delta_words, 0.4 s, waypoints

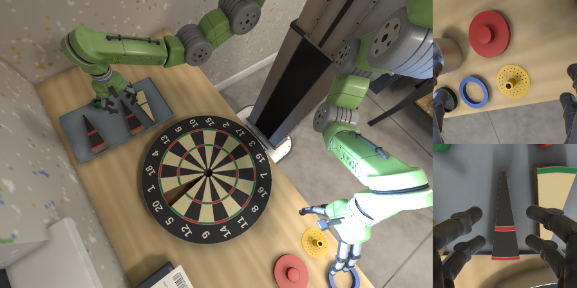R -295 657 400, 0 100 0, 83 0 56, 45, tips 18 -31 147, 18 31 147, -18 31 146, -18 -31 146. L 320 571 -39, -9 92 -38, -19 35 91, 126, tips 18 74 147, 18 -74 147, -18 -74 147, -18 74 147. Base. Camera 741, 6 93 36, 100 -7 0

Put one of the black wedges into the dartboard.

R right 12 down 50 near 20 tipaway 0 open 1t500500500i500501501m500500501r500499501 L right 0 B500500500
